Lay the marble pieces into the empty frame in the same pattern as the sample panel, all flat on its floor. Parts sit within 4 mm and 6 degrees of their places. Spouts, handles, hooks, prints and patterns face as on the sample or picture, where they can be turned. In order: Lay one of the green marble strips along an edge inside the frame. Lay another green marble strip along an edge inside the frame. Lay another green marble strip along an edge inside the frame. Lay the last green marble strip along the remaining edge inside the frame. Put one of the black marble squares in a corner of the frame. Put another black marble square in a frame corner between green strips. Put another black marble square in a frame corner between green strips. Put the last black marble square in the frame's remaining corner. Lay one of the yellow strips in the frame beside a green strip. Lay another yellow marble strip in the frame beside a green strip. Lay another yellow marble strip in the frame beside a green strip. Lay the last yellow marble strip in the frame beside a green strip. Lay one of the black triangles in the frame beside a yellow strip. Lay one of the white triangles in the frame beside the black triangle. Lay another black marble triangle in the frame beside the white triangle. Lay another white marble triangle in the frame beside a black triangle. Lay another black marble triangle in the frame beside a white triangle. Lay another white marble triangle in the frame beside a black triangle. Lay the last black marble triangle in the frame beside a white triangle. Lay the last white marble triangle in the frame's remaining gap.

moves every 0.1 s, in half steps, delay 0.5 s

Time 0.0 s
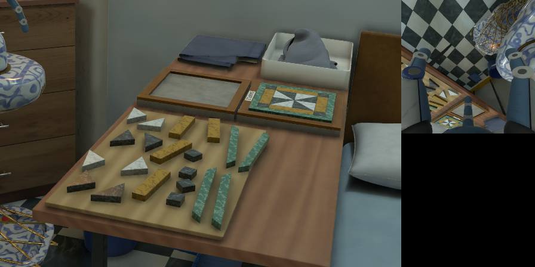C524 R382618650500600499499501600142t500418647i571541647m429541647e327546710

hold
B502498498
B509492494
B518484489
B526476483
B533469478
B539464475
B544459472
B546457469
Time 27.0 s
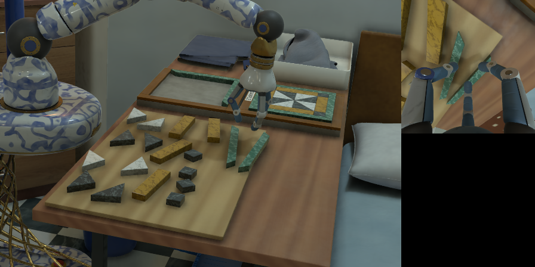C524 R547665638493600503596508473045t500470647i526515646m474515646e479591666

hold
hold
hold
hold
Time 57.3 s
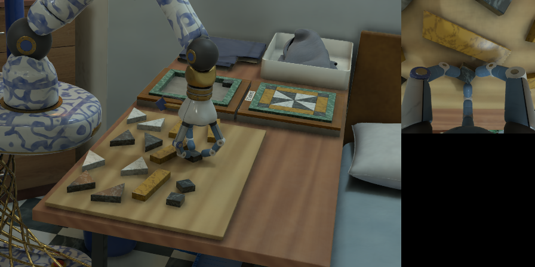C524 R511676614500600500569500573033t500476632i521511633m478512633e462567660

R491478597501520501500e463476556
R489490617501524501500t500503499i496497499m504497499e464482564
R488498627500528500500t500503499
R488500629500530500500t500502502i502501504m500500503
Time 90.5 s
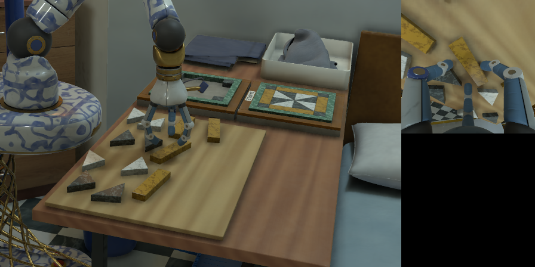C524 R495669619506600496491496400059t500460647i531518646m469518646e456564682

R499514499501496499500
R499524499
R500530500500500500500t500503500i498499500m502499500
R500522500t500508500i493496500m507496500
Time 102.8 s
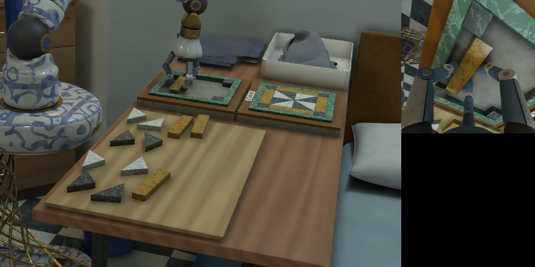C524 R500673730491600502597509477038t500470647i520515646m479515646e435572716

Ri508503501m493502501
Ri507502501m495501501
Ri506502501m496501501
R500494500503500508500m496501500
R500484500507500519500i505501501m496501500
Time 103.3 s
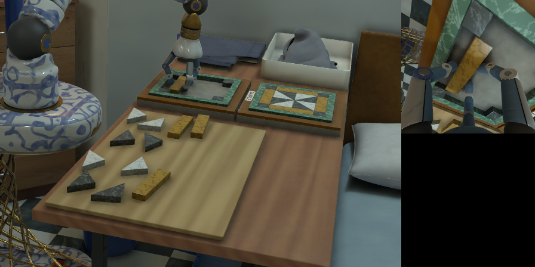C524 R500673730491600502597509477047t500466646i525517646m475517646e435572716

R493486502505498518500i501500500m499500500
R478494504i499500500
R471498506e480492504
R473498506i498499500e479492505
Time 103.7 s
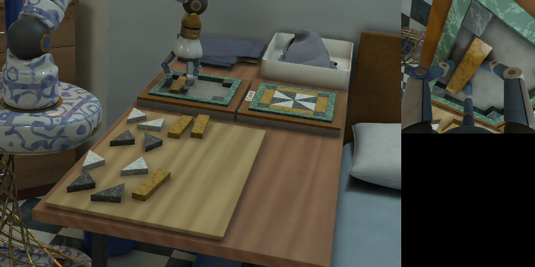C524 R500673730491600502597510477058t500462646i532519646m469518647e436572716

R482498505
R489498503
hold
hold
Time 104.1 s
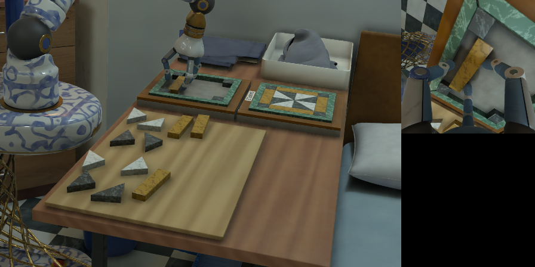C524 R497671731481598505596519478061t500462646i534519647m467519647e437572715

R496502502
R493502502
hold
hold
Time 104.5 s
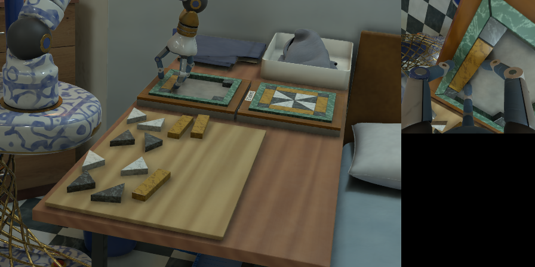C524 R493671731481598505596519478060t500462646i532519647m467519647e434570715

hold
R496492499i500498499m501498500
R497482494501502501500i500497499
R499472480500510500500i500497499m501497500
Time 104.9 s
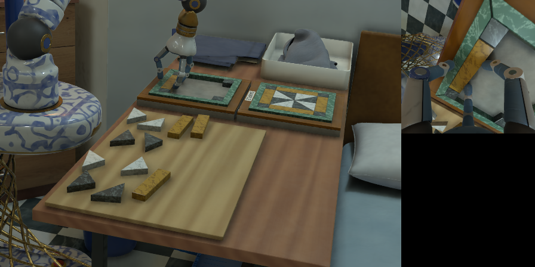C524 R493671732482598505596519478060t500462646i532520647m467520647e434570715

R502468459500518497500
R506476427498530493500m500499500
R510488399498542490500t500502500i498500501m503499500e486468468
R511494380498550490500i498500500m503499499e488472468
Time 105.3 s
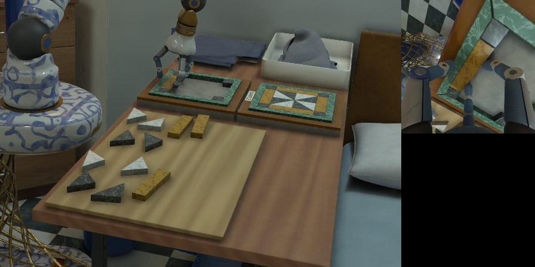C524 R492669731481598505595519477060t500462646i533520647m468520647e433569714

R509498373495554490500t500505499i494497499m507496498
R510500369494556489500t500503500i498499500m501499500
R512500371491556489500t500503500i496498500m504498500
R512500371490556491500t500500501i500501501m498501501e512496484
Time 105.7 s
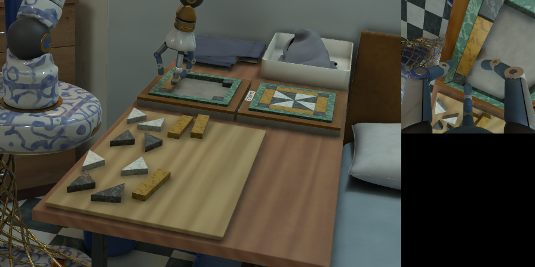C524 R494664716488599508589515456058t500463646i532518646m468518647e431562708

R513500372490554491500e519502490
R512504382490550493500e528508496
R510510399491544495500i501500500e534514498
R508516429491530495500
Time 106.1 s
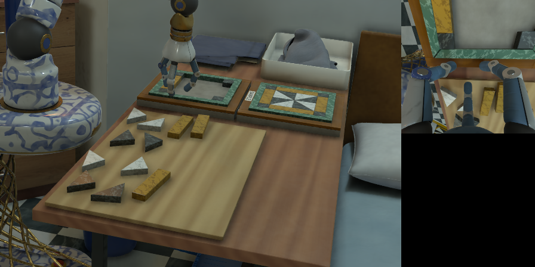C524 R496664688499600508564507423050t500467646i529516646m472516646e431557700

R503520457494518497500
R500518482
R503514494
R500506500499500499500
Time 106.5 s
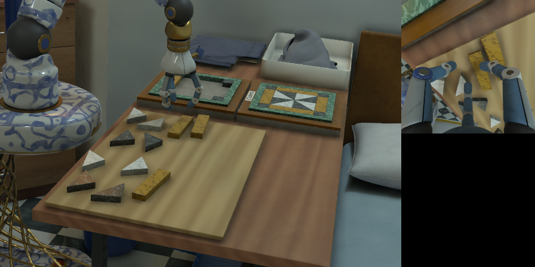C524 R499665662506600501531499405051t500466647i528517647m471516646e437559698

hold
hold
hold
hold
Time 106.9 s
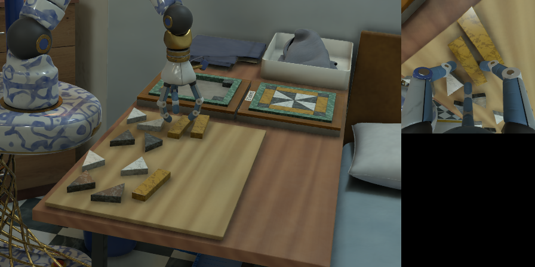C524 R500669657507600498523497403051t500466647i529517647m471516647e440561698

R499506501
R497514500
R497520500
R497520500
R493512502
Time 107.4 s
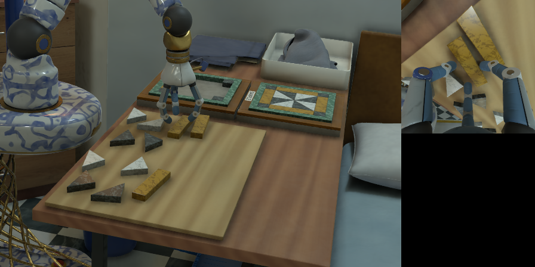C524 R500669657508600498523496403051t500466647i529517647m471516646e440561698

R490504502
R494498503
R501496501
R501504499
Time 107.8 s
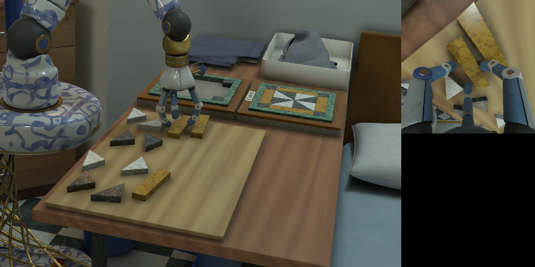C524 R499673657507600498523496403051t500466647i529517647m471516647e442562698

R501514499
R500512500
hold
hold
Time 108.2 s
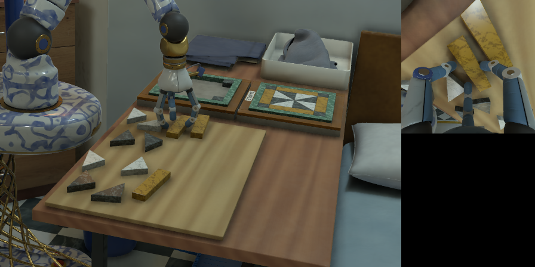C524 R498673657508600498523496403051t500466647i529517647m471516646e442562698

Rt500503500i498499500m502499500
Rt500506500i493496500m504498500
Ri496498500
Rt500506500i499499500m504498500
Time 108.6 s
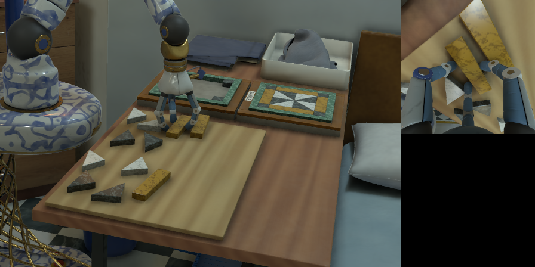C524 R498675657507600498523496403051t500466647i529517647m471516646e443562698

Rt500501500i501501500m504498500
Rm504498500
Rt500502499i498499499m501500500
Rt500506498i493496498m504498498
Rt500509497i490494496m508496496
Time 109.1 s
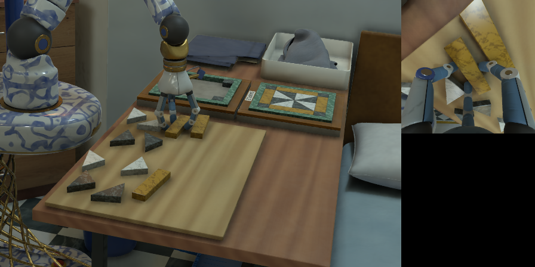C524 R498675657507600498523496403044t500471647i526515647m474515647e443562698

Ri490494497m508496497
hold
Rm505500499
Rt500504499
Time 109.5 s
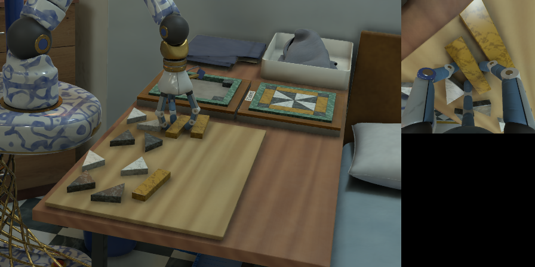C524 R498675657507600498523496403041t500473646i527516647m476513646e443562698

hold
hold
R500496500
R500490500i491493497m505502499
R500480500
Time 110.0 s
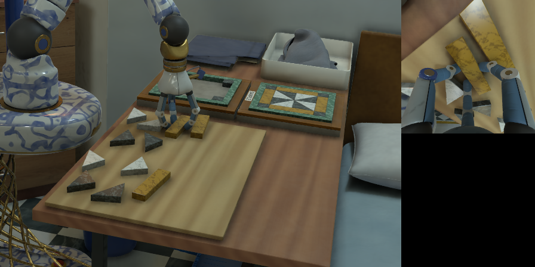C524 R498675657508600498523496403036t500476646i526516647m479510645e443562698

R503472503
R507462517
R512456535500498500500e471496520
R522466560
R531480582500498500500
R536492597
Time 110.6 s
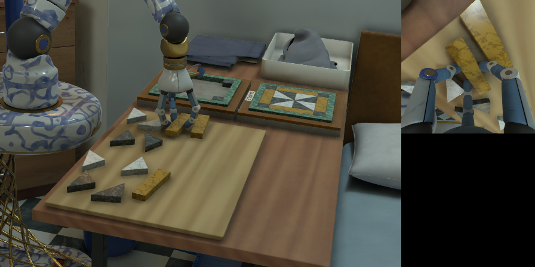C524 R498672657508600498523496403036t500477646i527516647m480511645e441561698

R538498604500498500500i490493496m505502499
R541500607e497536545
R541500607500498497500t500504498i490494496m504498498e498538544
R540500608500496497500e501536538
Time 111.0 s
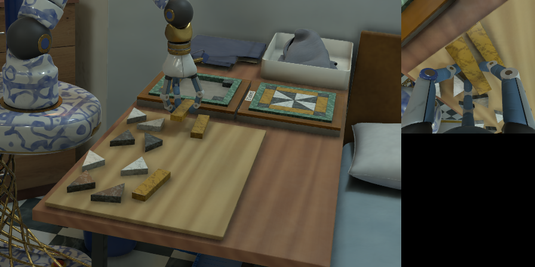C524 R502665667508600498524496403036t500477646i527516647m480511645e435561704

R540498608e507538534
R539500603501498499500e511540529
R536500594e515538525
R529502575503498497500e515532519
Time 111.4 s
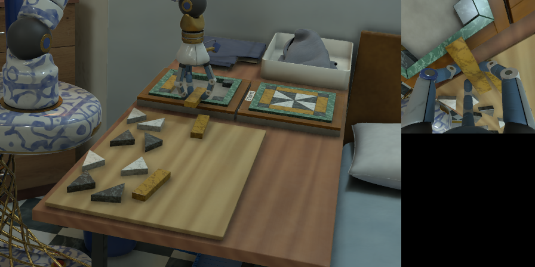C524 R511664690508600497525495403036t500477646i527516647m480512645e434569714

R521508554i492494497m505501499
R511512529
R505514510
R501512501
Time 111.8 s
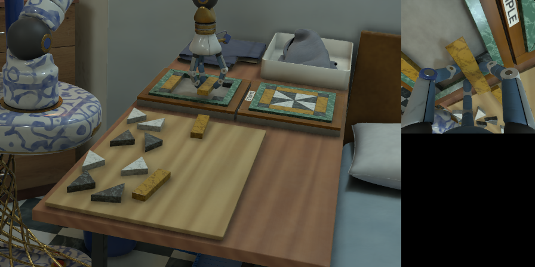C524 R519664714508600497527494404036t500477645i526516646m479510645e437578721

R501508499
R501504499
hold
hold
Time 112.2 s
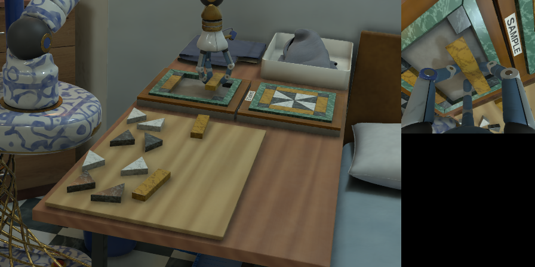C524 R523666724509600497528495404036t500477645i527516646m479510645e438582723

hold
hold
R499500501500496500500
R497504500499494501500
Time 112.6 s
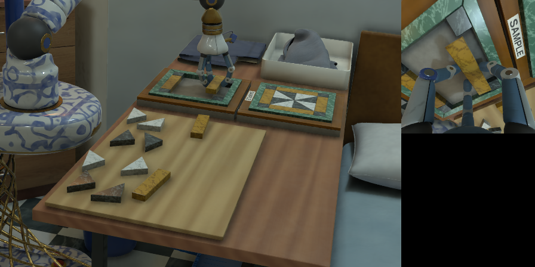C524 R523668724509600498528495404036t500477645i527516646m479510645e439583723

R497514500499496501500i492493497m506501499
R500522500500498500500
R500520500
R500512500t500503499i493495498m504501499
R500506500t500501500i497498500m501500500
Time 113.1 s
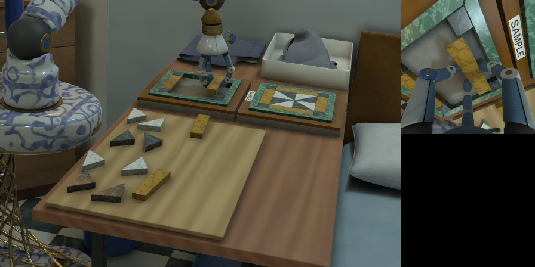C524 R523669724509600498530495405036t500477645i527516646m479510645e439583723

R500504500t500499500i500501500m499500500
Rt500499500i500501500m498501500
Rt500498500i501501499m498501500
Rt500497500i502501499m497502500
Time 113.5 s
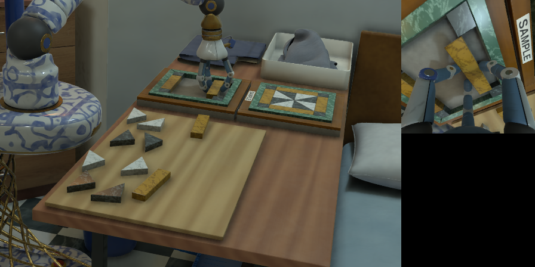C524 R523673724509600498531495405036t500477645i527515647m480511645e440584723

Rt500492500i505502499m493504500
Rt500487501i507504500m491506501
Rt500486501i504503500m492506501
Rt500488501i501501500
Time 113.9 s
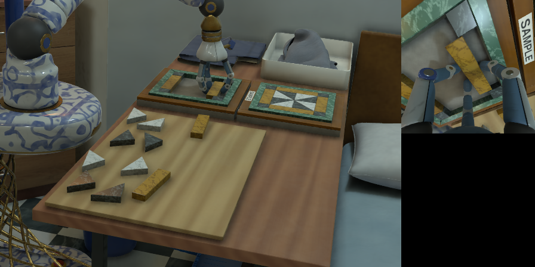C524 R523673724509600498531495405039t500476646i529517647m479511645e440585724

Rt500491501i498499500m496503501
R499496499498502493500
R497486500496504483500t500501500i497498500m501499500
R506484497496502480500t500508498i493496498m507496498
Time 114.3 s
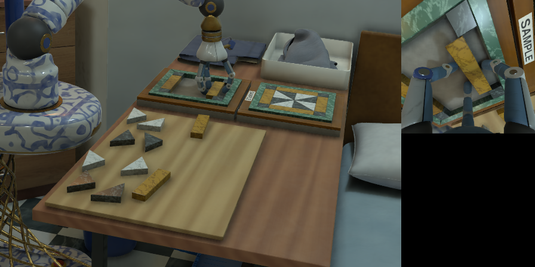C524 R523673724509600498531495405056t500465646i534520646m471516646e440585723

R525492493t500510498i493496498m509495497
R535498491t500501501i501501501m498502501
R531502493t500498501i503502501m495503501
R519500493
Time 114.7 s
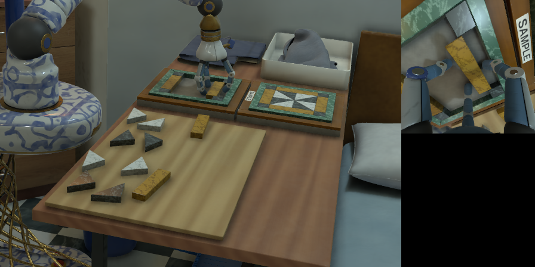C524 R523672724515599497529492405062t500457647i533519646m468518647e436583725

R511498497
R507498498
R503500500t500501500i501501500
Rm500502501
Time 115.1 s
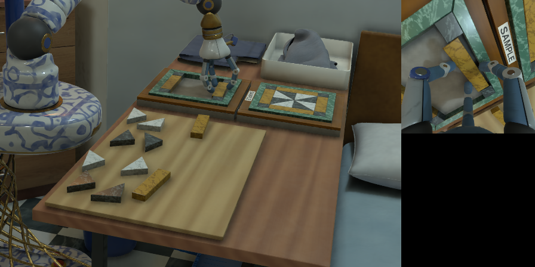C524 R529671723519598496529490405055t500463646i530518646m471517646e439584724

Rm501502501
hold
R501496499m501502500
R501486499
R499478489t500501501m502503500e493492499
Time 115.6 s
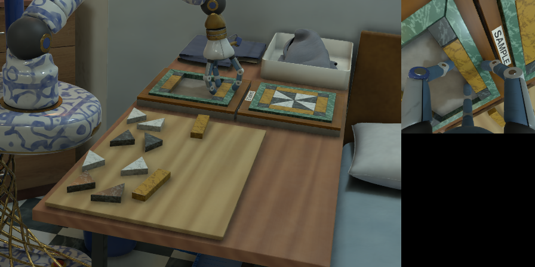C524 R530671723519598496529490405059t500462646i532519646m467518647e440585724

R493470472
R485472448500498503500m501500500
R476482419500498506500
R472492399502498507500t500500499
R469496388502496507500e505462461
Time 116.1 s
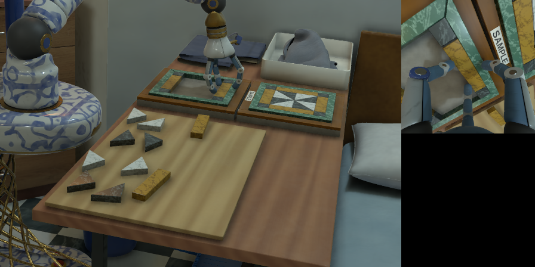C524 R530668721520598496529490405059t500463646i532519646m467519647e440584723

R467498381500496508500m500499500
R464500382500496508500
R464502381500498508500
R467506384499498507500e523480456
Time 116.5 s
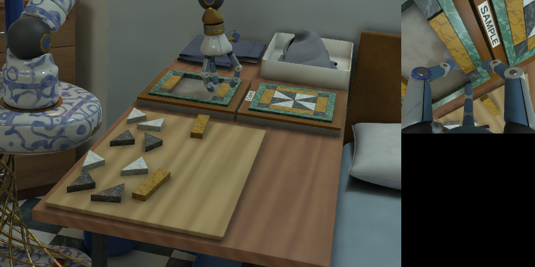C524 R527664708517598497530491405059t500463647i532519646m468520647e439578719

R471512398499496507500e526490462
R477518418e527496467
R484518443500498503500e520500478
R491514471e514504488
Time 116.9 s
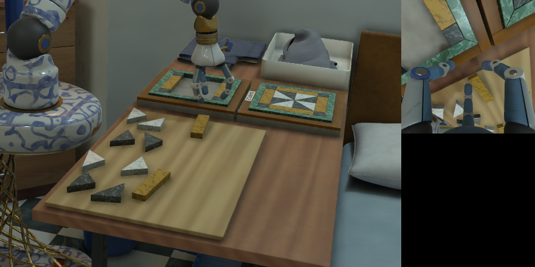C524 R518664679512599499533495406058t500463646i532519646m468519647e442567706

R497510489499500501500e507504498
hold
hold
hold
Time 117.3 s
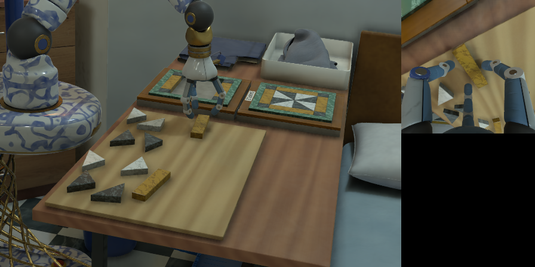C524 R513668661508600499536496407058t500463646i532519646m468519647e447566699

hold
hold
R500506500
R500516500
R500528500
